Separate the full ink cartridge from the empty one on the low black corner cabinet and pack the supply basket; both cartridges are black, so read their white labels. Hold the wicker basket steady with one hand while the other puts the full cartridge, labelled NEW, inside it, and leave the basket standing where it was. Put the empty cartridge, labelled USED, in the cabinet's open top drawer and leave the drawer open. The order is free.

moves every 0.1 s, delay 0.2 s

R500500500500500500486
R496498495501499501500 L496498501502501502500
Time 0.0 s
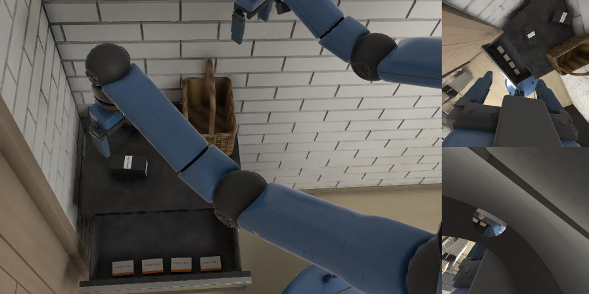C560 R535729464500600500566500575094e592692413 L463727383500600500566500575094e521692333

R489495488503498502500 L489495502505504505500
R479493478505496504500 L485488499507507507500
R470490470506493506500 L485478493508509507500
R463487467507491508500 L488476491507509505500
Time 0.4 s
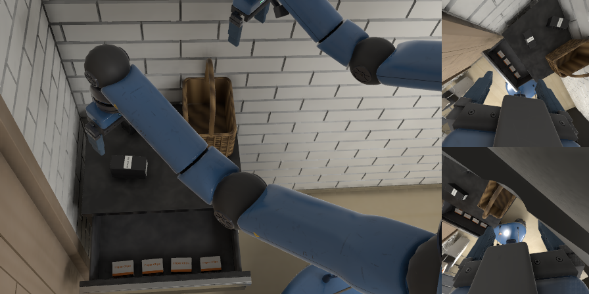C560 R531728461497600503564499577089e592693412 L460726384495600505569500572094e521692332

R457485467508490509500 L491481492505507504500
R454485469507489510500 L495488496503504502500
R453484472506489510500
R452484474506488511500 L500499501
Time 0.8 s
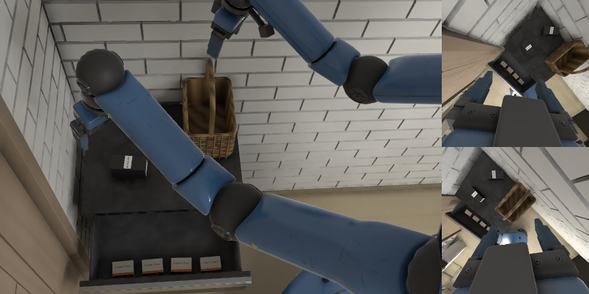C560 R514722445483598512553498585080e588696402 L455716380488598515577500564094e519694328

R451484473506487511500
R451483473506487511500
R451482472505488512500
R452482472504488512500
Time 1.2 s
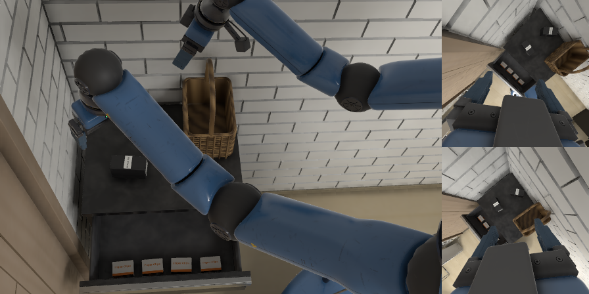C560 R493715432465592516536498593080e582694395 L455716381488598515577500563094e519694328

R455484473503488512500
R460485477502489511500
R466488482502491509500
R474490486501493507500
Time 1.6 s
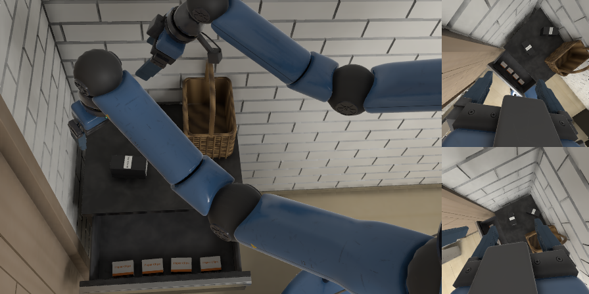C560 R473708419447584512519498598080e575688389 L455716380488598515577500563094e519694328

R482493490501495505500
R490496494501497503500
R496498497500499502500
hold
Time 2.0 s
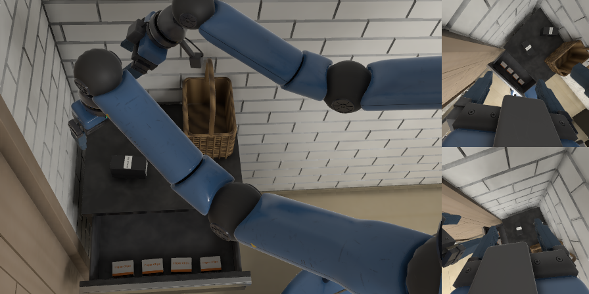C560 R462704413438578508509498600080e572684387 L455716380488598515577500563094e519694328

hold
hold
hold
hold
R500501500 L500501500
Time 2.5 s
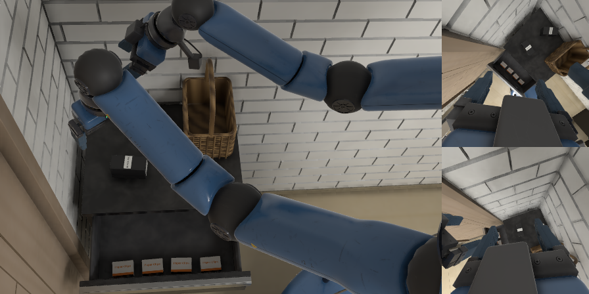C560 R462704412437578507509498600080e572683387 L455716380488598515577500563094e519694328

R500504499e500505500 L500504500e501505500
R501508499e500509500 L501508499e500510500
R501511500e500512500 L501511500e500513500
R500513501e500514500 L500514500e500515500
R500517500e500517500 L500517500e500518500
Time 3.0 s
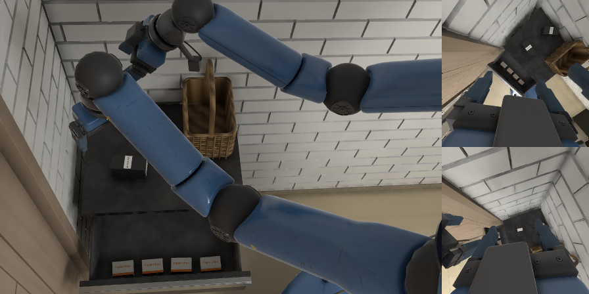C560 R462706412437578507509498600080e572686387 L455718380488598515577500563094e519696328

R500520500e500519500 L500519500e500520500
R500522500e500521500 L500522500e501521500
R500525500e501522500 L500525500e502523499
R500523500e501521500 L500523500e501522499
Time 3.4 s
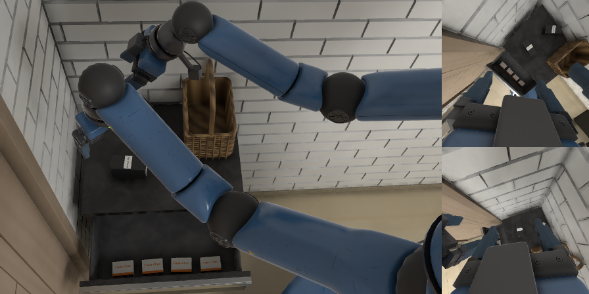C560 R462714412437578507509498600080e572693387 L455726380488598515577500563094e519704328

R501521499e500521500 L500521500e501521500
R501518499e500520500 L500519500e500520500
R500519500e500519500 L501519499e500520500
R500519500e500519500 L501519499e501520500
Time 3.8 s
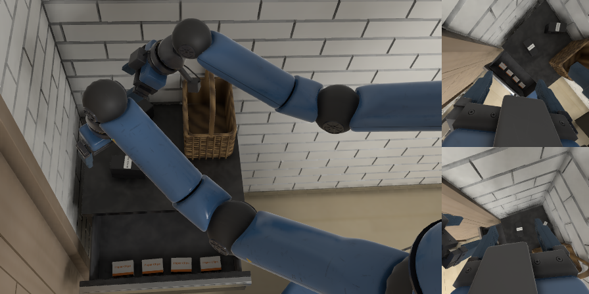C560 R462724412437578507509498600080e572703387 L455737380488598515577500563094e519713328

R501518500e500519500 L500518500e500519500
R501519500e500519500 L500518500e500519501
R500519500e500519500 L500518500e500519500
R500518500e499519500 L500518500e500520501
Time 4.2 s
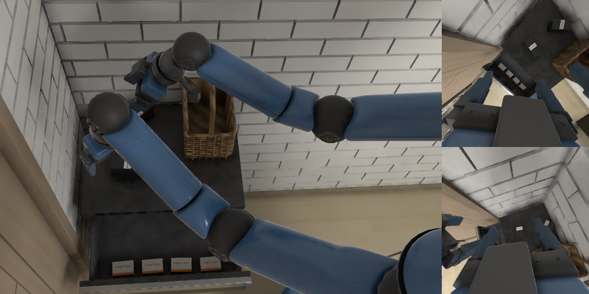C560 R462733412437578507509498600080e572712387 L455745380488598515577500563094e520722328

R500519499e500520500 L500519500e500521501
R500521499e500521500 L500521500e501521500
R500520500e500520500 L500520500e501521500
R501519500e500520500 L501519500e500521500
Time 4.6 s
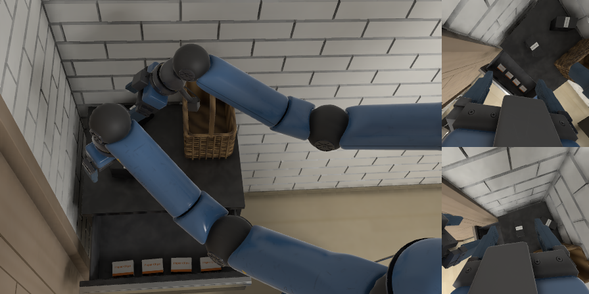C560 R462742412437578507509498600080e572721387 L455754380488598515577500563094e519731328

R501520500e500520500 L501520500e501521500
R500520500e500520500 L500520500e501520500
R500520500e500520500 L500520500e500520500
R500518500e500520500 L500519500e500520500
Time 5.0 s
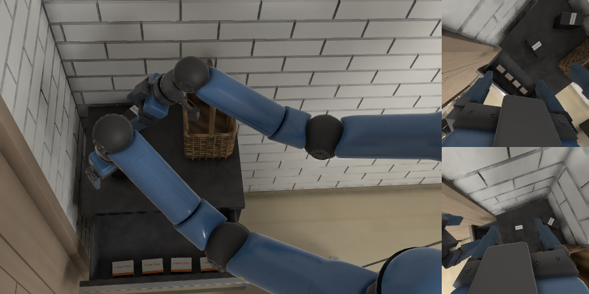C560 R462751412437578507509498600080e572730387 L455763380488598515577500563094e520740328

R500520500e500520500 L500520499e501521500
R501520500e500520500 L500519499e501521500
R501519499e500520500 L500519500e500520500
R500519500e500520500 L501520500e501520500
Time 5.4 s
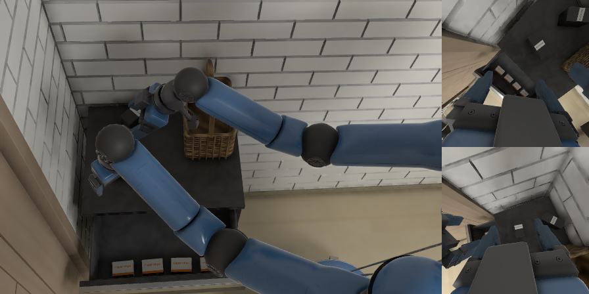C560 R462760413437578507509498600080e572739387 L455773380488598515577500563094e519749328

R500520500e500519500 L501520500e501520500
R500518500e500519500 L500518500e500519500
R500519499e500520500 L500518500e500520501
R500520500e500521500 L500520500e500521500
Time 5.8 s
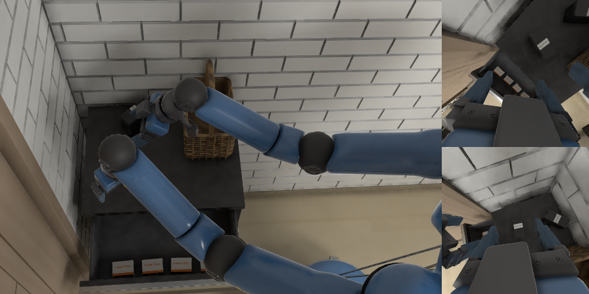C560 R462769412437578507509498600080e572748387 L455782380488598515577500563094e520758327

R501520500e500521500 L500520500e500521500
R501519500e500520500 L500519500e500521500
R500520500e500520500 L501520500e501521500
R500521500e500520500 L501521500e501521500
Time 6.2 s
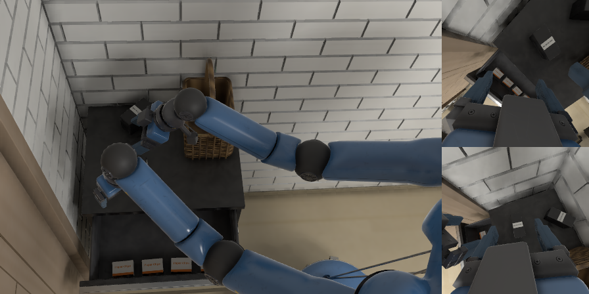C560 R462778412437578507509498600080e572757387 L455791380488598515577500563094e519767328

R500519500e500520500 L500520500e500520500
R500520500e500520500 L500520500e500520500
R500520499e500520500 L500520499e500520500
R501519499e500520500 L500519499e500520500
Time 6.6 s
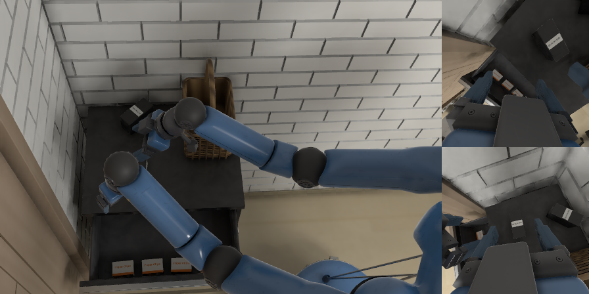C560 R462787412437578507509498600080e572766387 L455800380488598515577500563094e519776328

R501518500e500520500 L500518500e500520500
R500518500e500519500 L500518500e500520501
R500517500e499518500 L500516500e500519501
R500514500e499517500 L500513500e499517501
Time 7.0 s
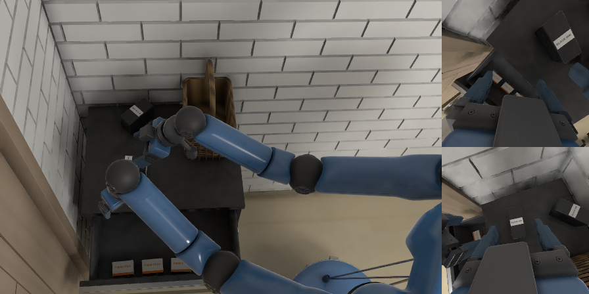C560 R462796412437578507509498600080e572775387 L455809380488598515577500563094e519785328

R500510500e499513500 L501510500e500514501
R501506500e500508500 L501507500e501509500
R501503500e500504500 L500504500e501504500
hold
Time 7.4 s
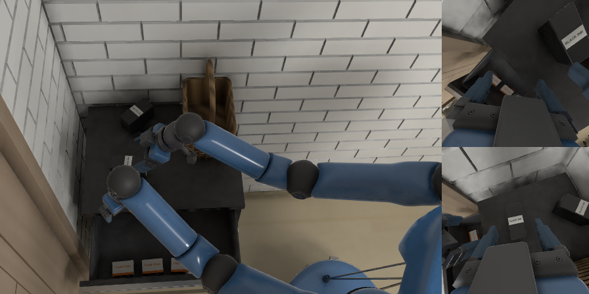C560 R462803412437578507509498600080e572782387 L455815380488598515577500563094e519793328

R500501499
hold
hold
hold
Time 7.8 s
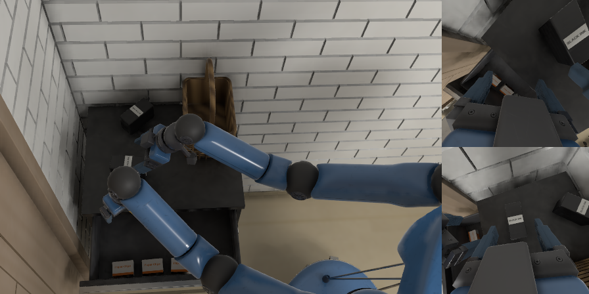C560 R462804412437578507509498600080e572783387 L455816380488598515577500563094e519794328

R496506501
R490512502
R487515502
R487517501
R486517502
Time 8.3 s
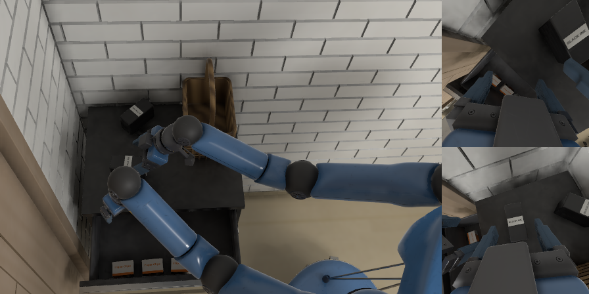C560 R460806413437578507509498600080e571782387 L455816380488598515577500563094e519794328

R486517502500501500460
R489514502500501500460
R492510501500500500460
R496504501
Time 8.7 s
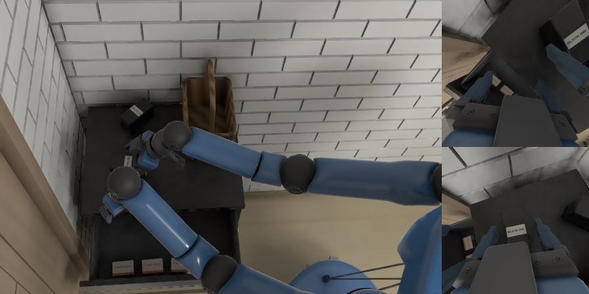C560 R453814413438578507510498600080e567774387 L455816380488598515577500563094e519794328

R499501500500500501462
R501500500
hold
hold
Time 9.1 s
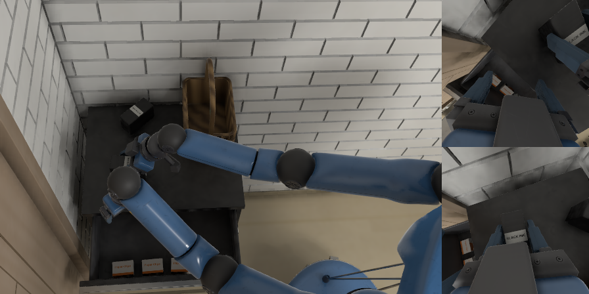C560 R451817413437578507510498600049e565769388 L455816380488598515577500563094e519794328

hold
hold
R500488500 L501500500
R501476500
R504467499
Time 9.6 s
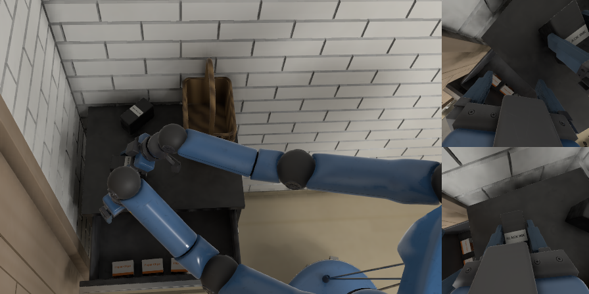C560 R451817413437578507510498600049e565769388 L455816380488598515577500563094e519794328

R508464498 L501499500500501501466
R518470497500500501500 L506496502502503502500
R528479496 L511493504505505503500
R534483494500500502500 L516490506507506504500
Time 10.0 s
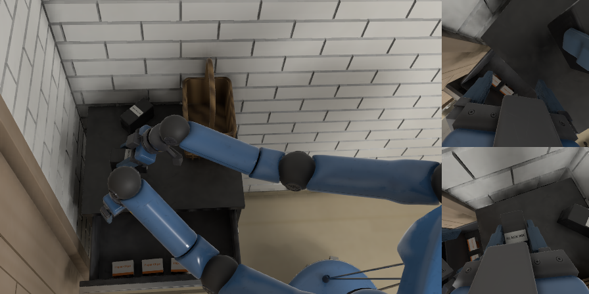C560 R453804413437577507510498600049e566772388 L455816380488598515578500563094e519794328

R540483493500500502500 L525484510511510505500
R547485492500500502500 L534479514514514507500
R552485491500499503500 L541475519515516507500
R555485492500499503500 L545472523515517505500
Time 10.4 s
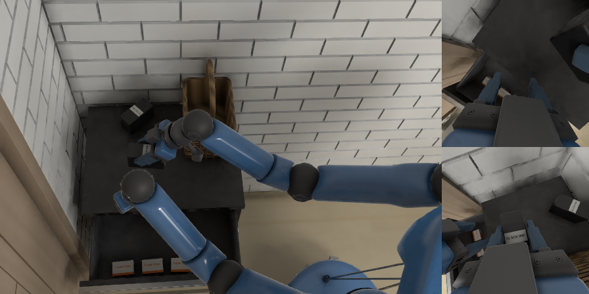C560 R465796412435576508510498600049e574788387 L461812383484596525583499556062e524800326

R557486494500498503500 L545471527514515504500
R558487495500497503500 L544472530512513503500
R558487498500497504500 L544473533510511502500
R557488501499496504500 L543473534509510502500
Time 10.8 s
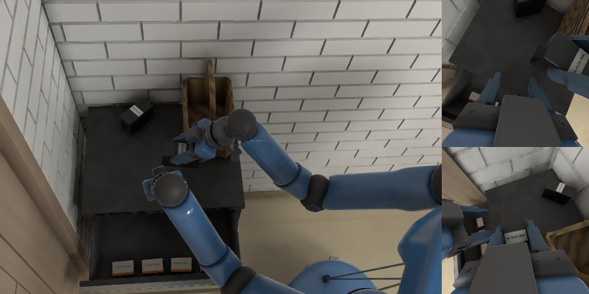C560 R492789409431572507508499600049e586802386 L481799394484584552595499532060e532806326

R556489501498493504500 L541473537510509502500
R553489503497490504500 L540474539510508501500
R544491510496488504500 L535476537510506500500
R535494521497488502500 L528479533509504500500
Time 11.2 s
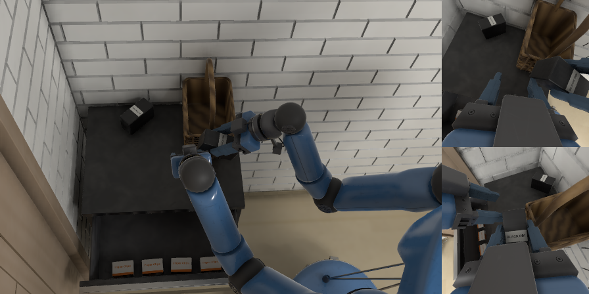C560 R518783414426567509509497600050e599811390 L499788408490576564599500515060e537805332

R516492536498492503500 L523486525506502499500
R502492547 L515490515505501499500
R491493547500498501500 L510496506
R484493540 L504499500
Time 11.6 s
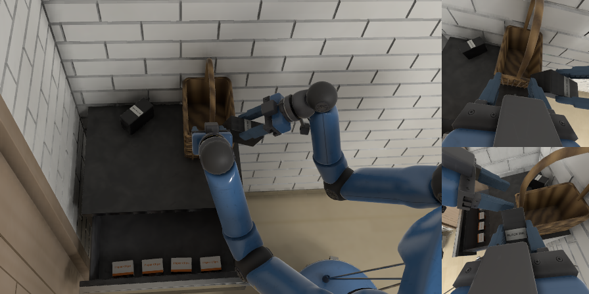C560 R533779425422563498497500600045e607812401 L511779422494569573600501507059e541802338

R486495529
R490496520 L499500500500501500500
R494497511 L500500500
R498498504
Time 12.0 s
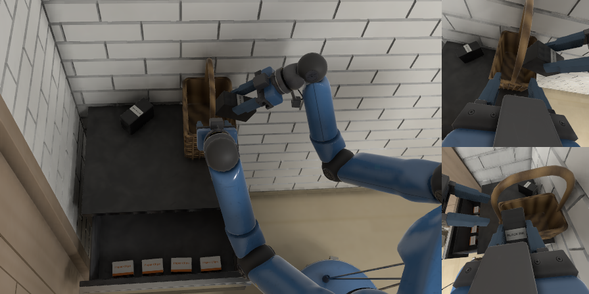C560 R528776442422563496495500600045e605805411 L514778424495567574600500506060e542803339

hold
hold
R498498505500500497500 L499505506
R495497511500500494500 L499510513
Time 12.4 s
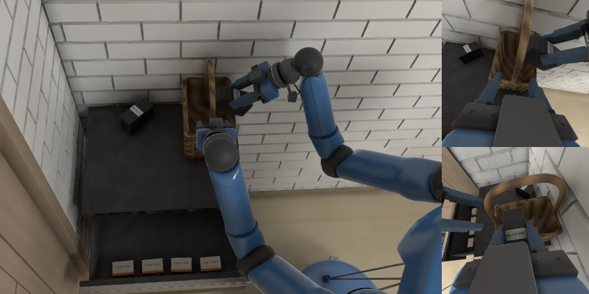C560 R526776445422562496495500600045e604803412 L514778424496567574600500506060e542802339

R492496513500500492500 L499513517
R491496513500500491500 L500514517500500500460
R491497513500500492500 L500512514500500500460
R491497512500500494500 L500509511500500500460
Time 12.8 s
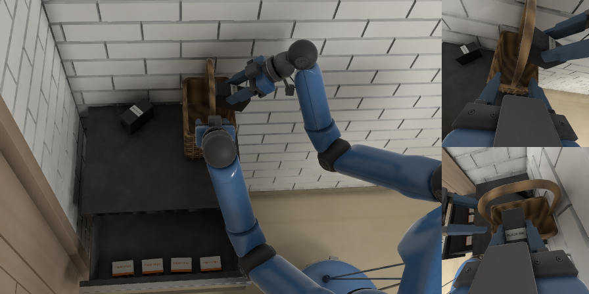C560 R524775449427569496495500600045e600798416 L513782429496567574600500506060e543802340

R491498509500500496500 L500505506500500500461
R492500506501500498500
R495500502
R498499500500500500500
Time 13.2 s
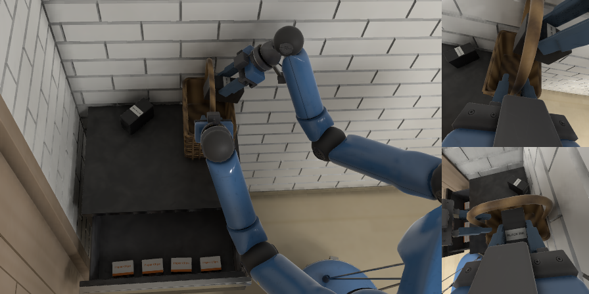C560 R519774454435576496495501600045e595789419 L513787434496567574600500505022e544802340

hold
hold
L500499500500500500490
hold
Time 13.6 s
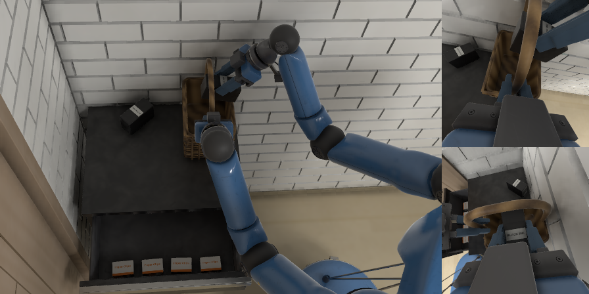C560 R518774455435576496494500600045e594789419 L513787434496567574600500505018e544802340

R496502499500500501500
R487506499500500503500
R483513499500500503500
R487523499
R493528499500500498500
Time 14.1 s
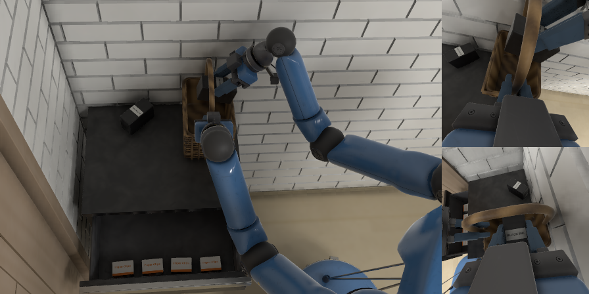C560 R514776454433574496494500600045e594789418 L513787434496567574600500505018e544802340

R497527499500500493500
R498523500501500490500
R497519500501500490500
R497519499500501490500
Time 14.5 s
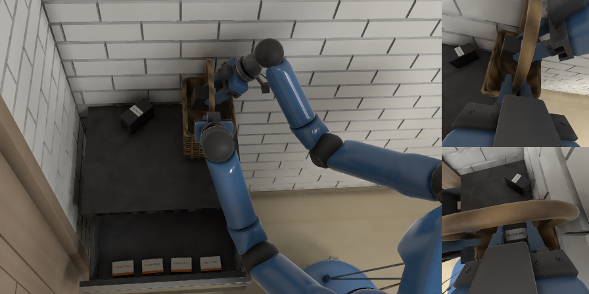C560 R511788454438579496494500600045e594792415 L513787434496567574600500505018e544802340

R498521499500501490500
R499523500500500492500
R499527500500500495500
R500529499500500496500
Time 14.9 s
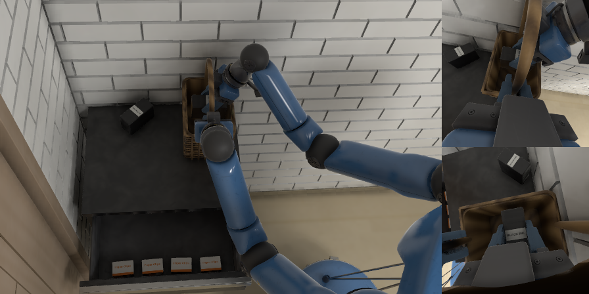C560 R510797454450586497495500600045e590790413 L513787434496567574600500505018e544802340

R500526499500500496500
R500520500500500497500
R500515500500500497500
R501509500
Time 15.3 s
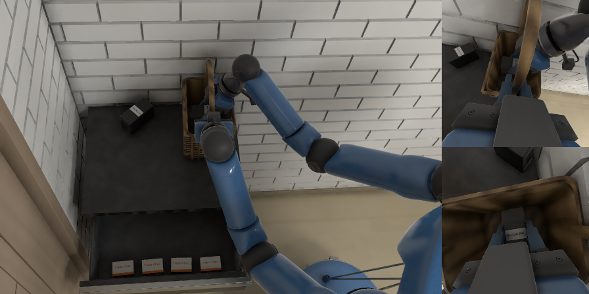C560 R509810454457590497495500600045e590793411 L513787434496567574600500505018e544802340

R500503500501500499500
hold
R500499499
hold
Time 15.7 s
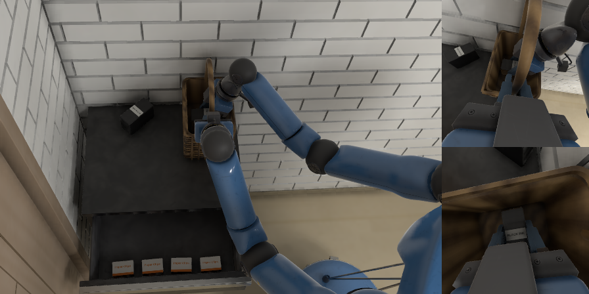C560 R509814454459591498495500600045e590793410 L513787434496567574600500505018e544802340

R501499499500500500521
hold
R500499500
hold
hold
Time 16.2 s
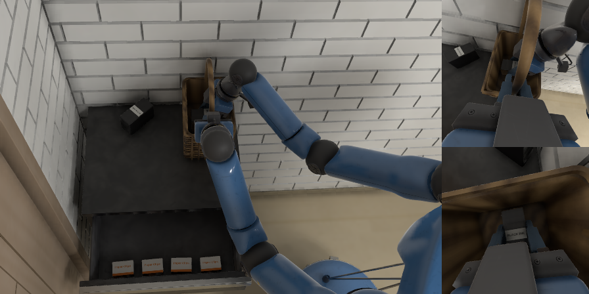C560 R509814454459591498495500600053e590793410 L513787434496567574600500505018e544802340

hold
R501494500
R502483500
R506469501499502503500 L501499499501500500532
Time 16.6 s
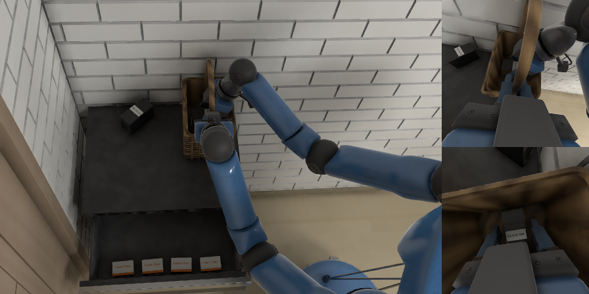C560 R509814454459591498495500600066e590793410 L513787434496567574600500505018e544802340

R513459503499504508500
R521455502500507511500 L500499499500500500500
R527456498501510513500
R534462495502513514500 L501495494
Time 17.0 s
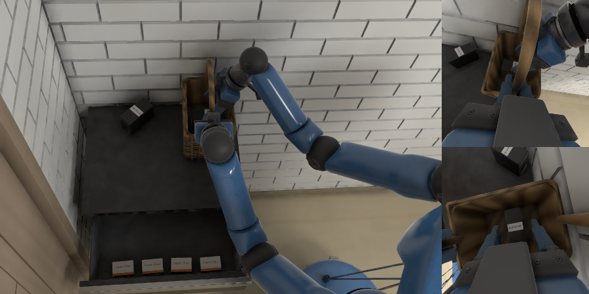C560 R513799455452588499499500600066e591792412 L513787434496567574600500505019e544803340

R543472494502516513500 L501488486
R545479494503516511500 L499481478501502501500
R541484496503513510500 L497475472502504502500
R533488497502510508500 L489474475503505502540
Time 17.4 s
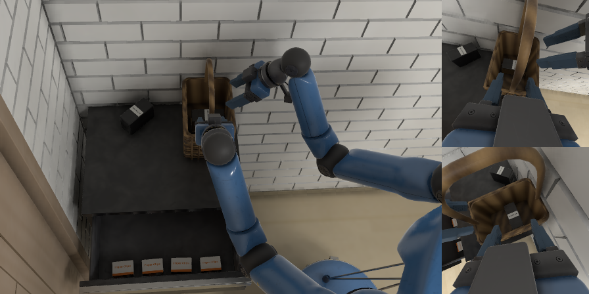C560 R530784454436576514521500598066e600801412 L513783430496567575600500505050e544803340

R524492498501508505500 L477476486504505502540
R514496499501505502500 L465479500504505503540
R505499500 L454483513505504504540
R501501500500501500500 L447487522506503504530
